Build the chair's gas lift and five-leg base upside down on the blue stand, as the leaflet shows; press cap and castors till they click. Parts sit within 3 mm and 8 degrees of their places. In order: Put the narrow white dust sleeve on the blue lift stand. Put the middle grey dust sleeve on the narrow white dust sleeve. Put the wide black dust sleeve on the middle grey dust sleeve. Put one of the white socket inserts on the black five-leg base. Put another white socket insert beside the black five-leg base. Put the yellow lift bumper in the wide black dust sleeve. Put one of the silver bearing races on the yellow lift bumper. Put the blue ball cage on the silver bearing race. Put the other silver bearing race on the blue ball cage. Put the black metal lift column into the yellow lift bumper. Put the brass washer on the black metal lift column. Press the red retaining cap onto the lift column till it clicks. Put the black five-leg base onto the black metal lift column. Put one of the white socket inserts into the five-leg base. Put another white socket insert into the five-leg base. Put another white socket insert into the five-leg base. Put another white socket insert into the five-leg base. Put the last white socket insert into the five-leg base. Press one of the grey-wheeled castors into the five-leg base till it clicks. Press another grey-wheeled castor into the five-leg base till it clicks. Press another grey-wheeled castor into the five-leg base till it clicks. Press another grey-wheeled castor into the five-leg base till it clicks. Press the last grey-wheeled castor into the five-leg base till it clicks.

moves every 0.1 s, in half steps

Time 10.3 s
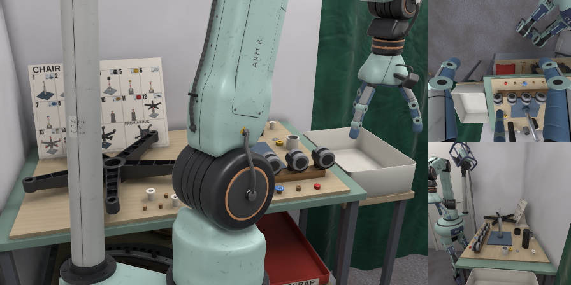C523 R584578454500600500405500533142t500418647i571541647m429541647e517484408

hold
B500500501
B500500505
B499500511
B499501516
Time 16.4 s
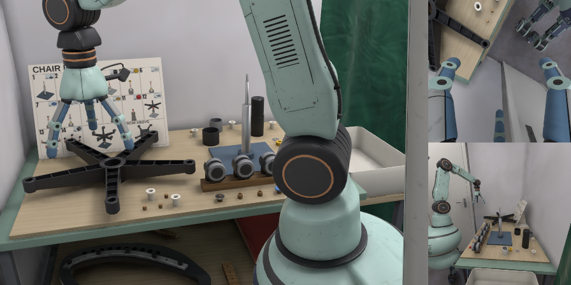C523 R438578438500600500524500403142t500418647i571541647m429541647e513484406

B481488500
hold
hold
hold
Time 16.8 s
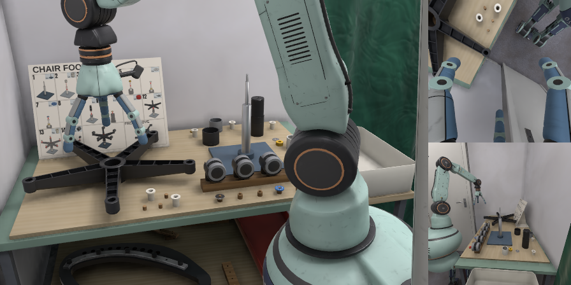C523 R441578441500600500524500403142t500418647i571541647m429541647e517484410

hold
hold
hold
hold
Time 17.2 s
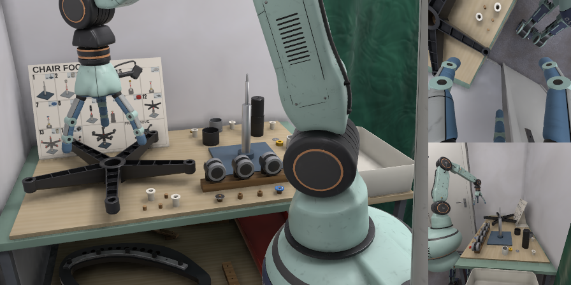C523 R441578441500600500525500403142t500418647i571541647m429541647e517484410

R516502513502506498500t500508500i493496500m507496500
R534506526504514499500t500512500i490494500m510494500
R550508539505522497500t500511500i490494500m510494500
R561510548507526497500t500509499i491495499m509495499
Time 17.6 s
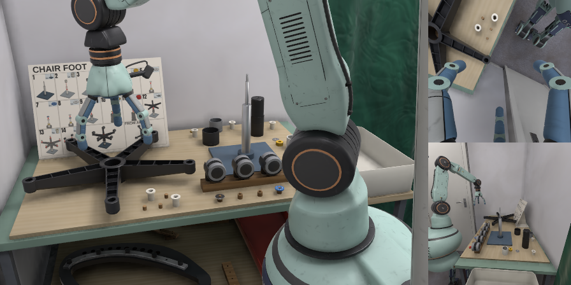C523 R448579446501600502515502401126t500429647i561535647m439535647e520483410

R569512557509530497500t500506500i491495500m509495500
R574512560511532496500t500505500i491495500m510495500
R576512561511534496500t500505500i490494500m510494500
R578512563511534496500t500507500i490494500m510494500
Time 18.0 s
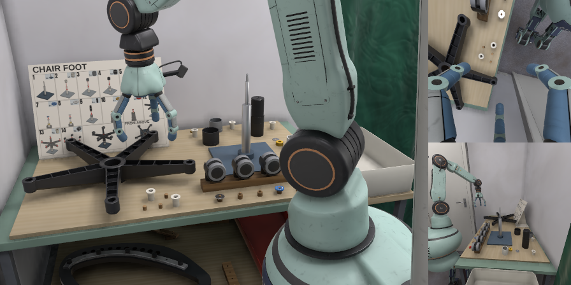C523 R464582460504600508491508401105t500436647i551529647m450529647e525482408

R580514563511534496500t500508500i490494500m510494500
R578514563513534498500t500508500i490494500m510494500
R576512563513534498500t500508500i490494500m510494500
R578512563513534498500t500508500i490494500m510494500
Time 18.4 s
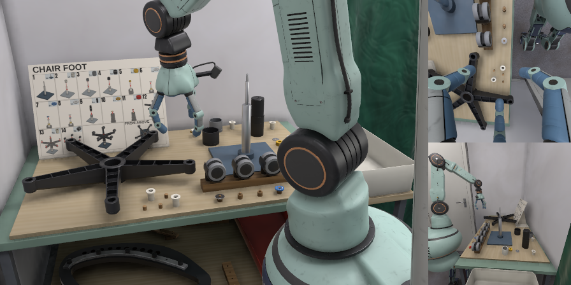C523 R481585474508599514466516407080t500446647i539522647m461522647e527482407

R578514565514534499500t500509500i495497500m505497500
R576514564514532501500t500511500i495497500m505497500
R576514564514532501500t500512500i496498500
R578514563514534501500t500501500i498499500
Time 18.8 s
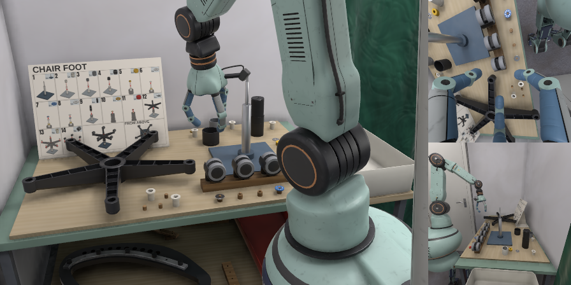C523 R498588488512597521444524421062t500458647i532518647m468519647e526482409

R578514563514534501500t500510498i485492496m515492496
R576512563514532501500t500505500i499500500m501499500
R576512563516532503500t500512498i487493496m512493496
R578514563516532503500t500500501i506503501m494503501
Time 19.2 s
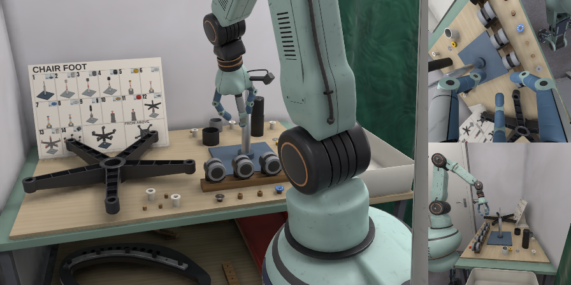C523 R515591502515595527425529440046t500466646i525515646m475514646e525482415

R578514565516532503500m495503501
R575516568516532503500
R573522570515532505500
R568526571517530505500
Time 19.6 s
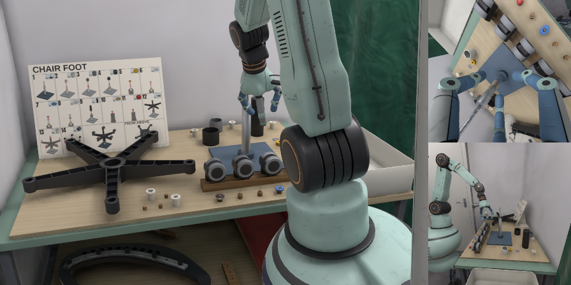C523 R532595517519593532412531463053t500465647i530517646m470517646e525484427

R564534573518530503500
R558544575518530503500
R549554576517528505500
R543560575517528505500
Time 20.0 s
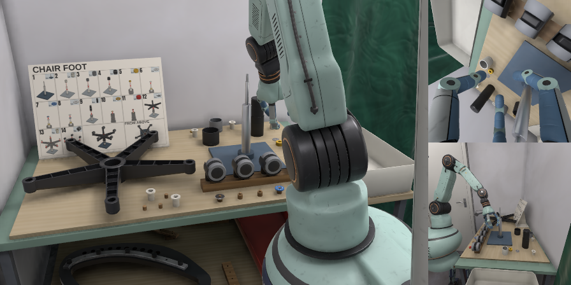C523 R545604533524589539406530488054t500465647i530517646m470517647e526489445

R539562568516524503500
R531560563516520503500
R525556553513516504500
R520550544509512504500
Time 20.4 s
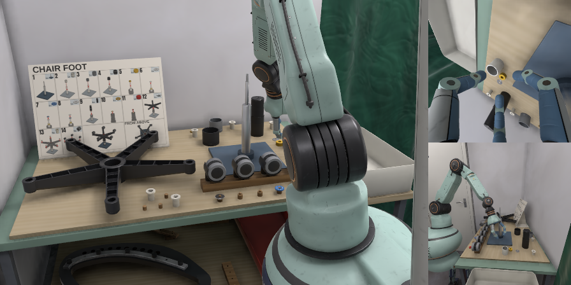C523 R552617546527586543404527506054t500465647i530517646m470517647e528498462

R516540533506508501500
R510530522
R504516511
hold
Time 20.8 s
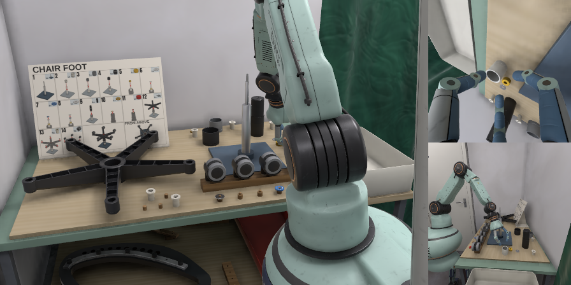C523 R555624551528585544404527510054t500465647i530517646m470517647e529503469

hold
hold
hold
R505510505
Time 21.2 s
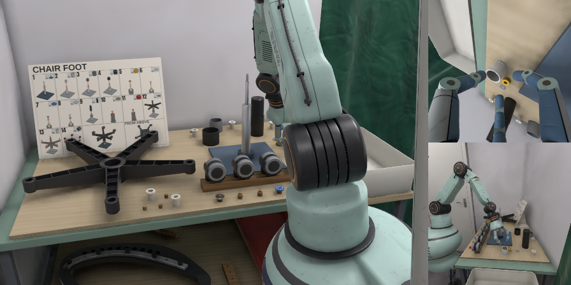C523 R555624551528585544404527510054t500465647i530517646m470517647e529503469

R513520506
R515526509
R512526512
R510524512
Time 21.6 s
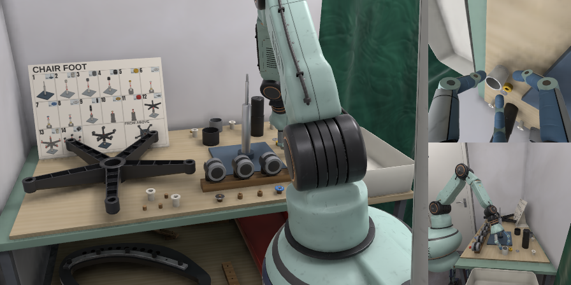C523 R558629553528585544404527510054t500465647i530517646m470517647e531506473

R508520510
R505514507
R503510507
hold
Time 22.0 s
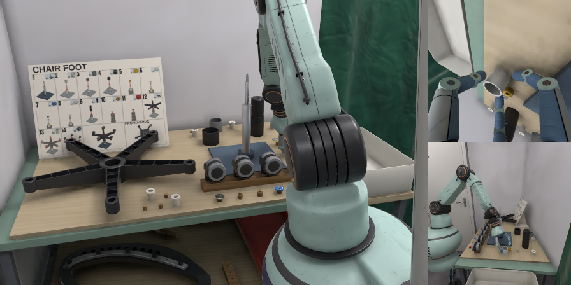C523 R559633555528585544404527510054t500465647i530517646m470517647e531509476

R502502502
hold
Rt500506500i496498500m504498500
hold
Rt500506500m504498500
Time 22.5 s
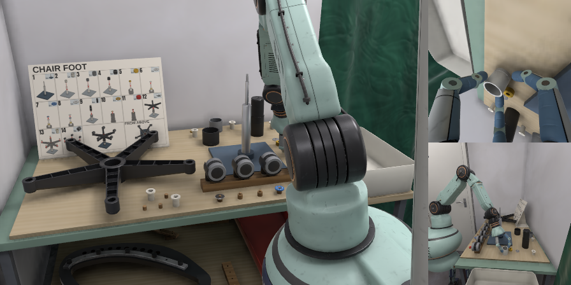C523 R559633555528585544404527510048t500469647i528516646m472516647e531509477

Rt500505500i496498500m504498500
Rt500501500m500499500
Ri497498501
Rt500504498i498499499m504497498
Rt500508497i494497498m509495497
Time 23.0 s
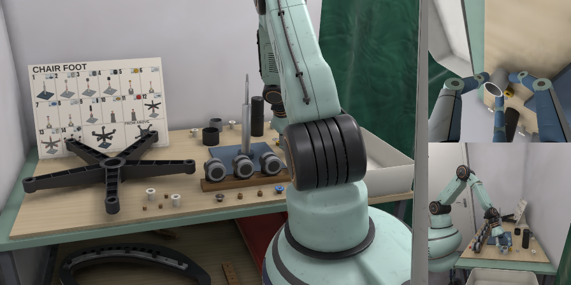C523 R559633555528585544404527510042t500471647i523513646m473516646e531509476

Rt500511497i491495496m513493496
hold
Rm511491496
Rt500509497m510489496
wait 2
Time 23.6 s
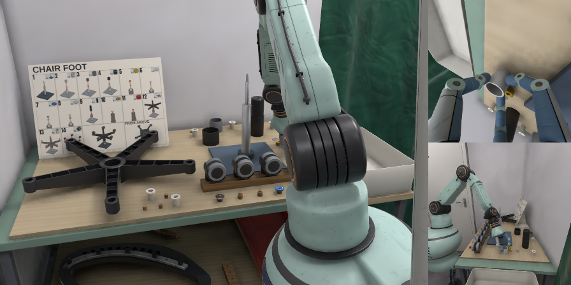C523 R559633555528585544404527510035t500473647i518510644m476517646e532509476

R498480498
R497456495i497499499m509489496
R486436489
R475424483
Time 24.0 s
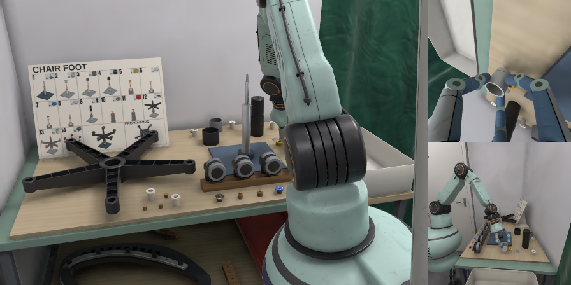C523 R558624554528585544404527510035t500473647i517510644m476517646e531504471

R467414480
R463410477500500500500i498500499m508488496
R460406476
R460406476
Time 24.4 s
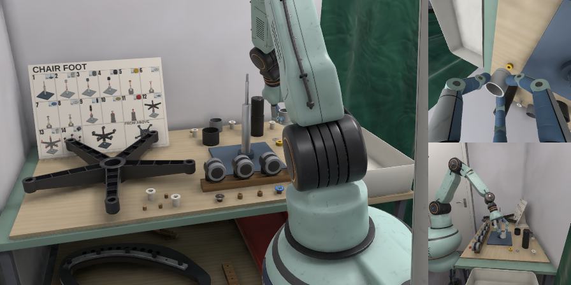C523 R550604550528585545404527510035t500473647i517511644m475516646e527494456

R460406476
R455406478
R453408479502500500500
R451410479
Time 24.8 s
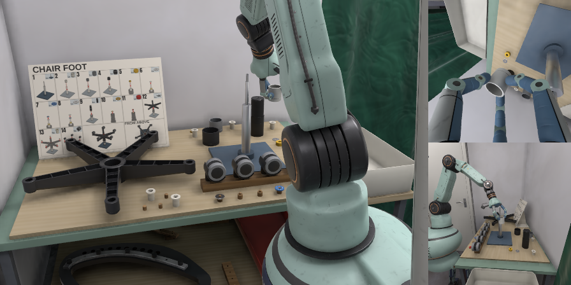C523 R540583544528584546404527510035t500473647i517511643m475516646e525487440

R453412479m509487496
R451414481
R449424481
R449438481498502500500
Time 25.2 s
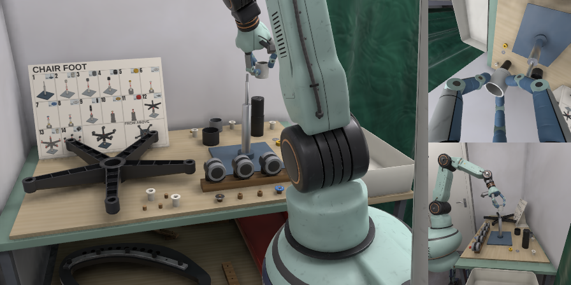C523 R529565540528584546404527510035t500473647i517511643m474516647e524484429

R451458481i500500501m510488495
R456478484
R469508490
R483538495i498498499m510489495
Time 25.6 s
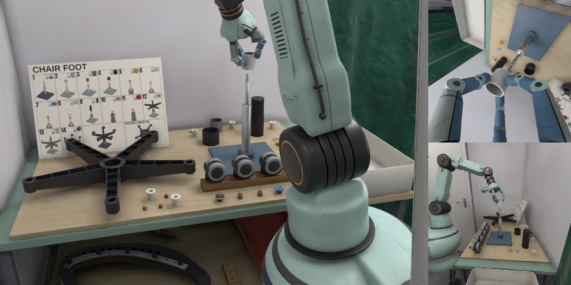C523 R520560536529584545404527511035t500473647i517511644m474516647e523484427

R494564499
R500576500
R500572500i500500499m510488495
R500566500
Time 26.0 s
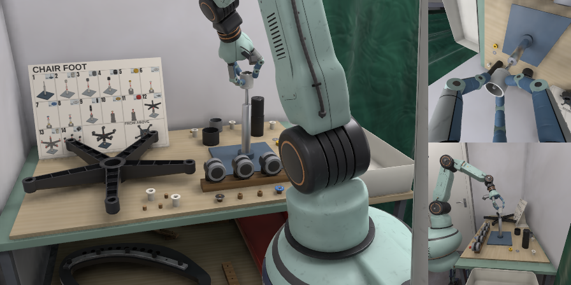C523 R519575536529585545404527511035t500473647i516510644m474516647e521485431

R500552500
R500540500
R500522500
hold
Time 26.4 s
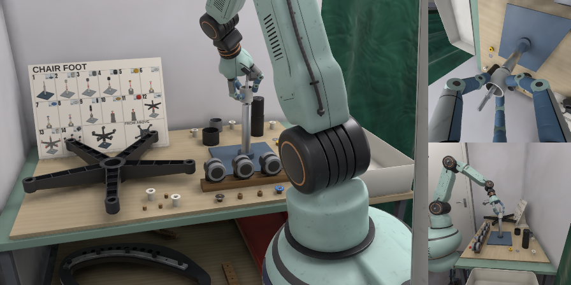C523 R519584536529585545404527511035t500473647i517510643m474516647e519487435

hold
hold
R502506500i499501501
R502512498500500502500
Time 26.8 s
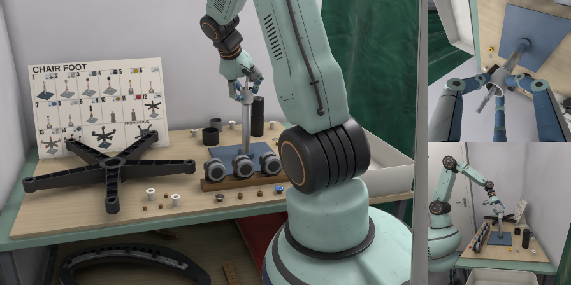C523 R519585536529585545404527511035t500473647i517511644m474516647e519487435

R502514498i498498499
R502516498
R500520500i500499500
R500526500
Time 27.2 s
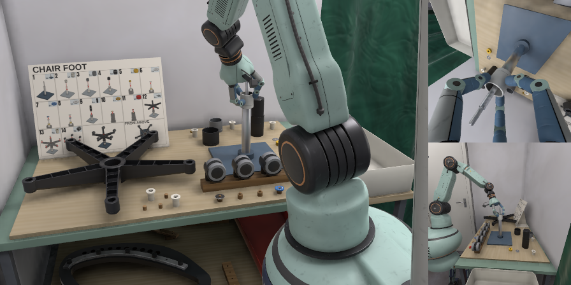C523 R519589536528585545404526511035t500473647i517510643m474516647e519487436

R500538500
R500552500
R500568502
R500576502i499501500
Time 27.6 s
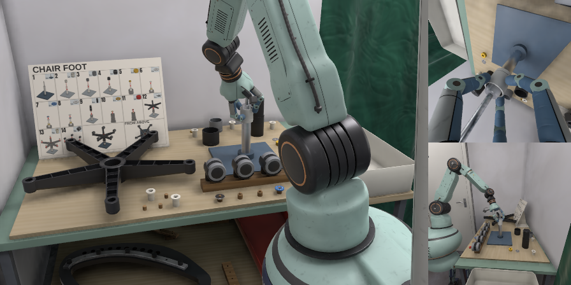C523 R520602536528585544404526511035t500473647i517510644m475516647e517490442

R500576502
R500572500
R500562500
R500554500
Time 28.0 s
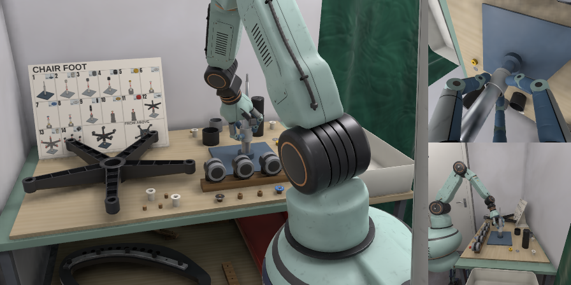C523 R520617535528585544404526511035t500473647i517511644m474516647e513496451

R500546500
R500538500
R500526500
R500518502t500506498m508492497
